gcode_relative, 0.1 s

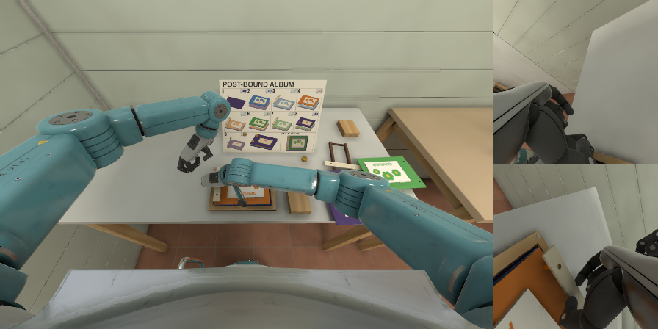R 431 113 873, 44 -3 -90, 2 100 -3, 11, tips 16 27 107, 18 62 108, 7 45 65. L 449 168 961, 1 -3 -100, 70 -71 3, 29, tips 17 -17 107, 16 -77 108, 6 -44 74. Base. Head 0 54. Camera 116 0 1434, 58 0 -81, 0 -100 0

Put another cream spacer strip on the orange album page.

T1 G91 G1 X-0.1 Y0.0 Z-0.6 A0.0 B0.0 C0.0 S7.9
T2 G91 G1 X0.0 Y0.0 Z0.0 A0.0 B0.0 C0.0 S29.1
